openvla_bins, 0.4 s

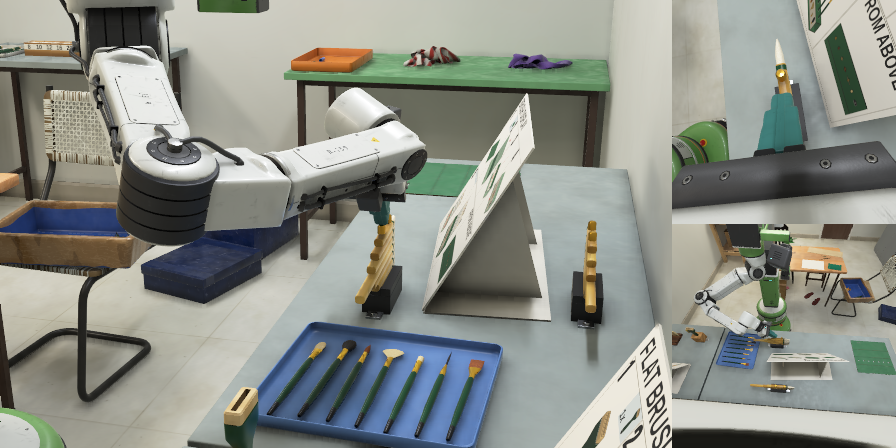R 69 -17 1380, 17 51 84, 97 7 -23, 0. Base. Camera 1373, -1 -95 -32

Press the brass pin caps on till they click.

128 135 131 128 128 128 1 128 128 128
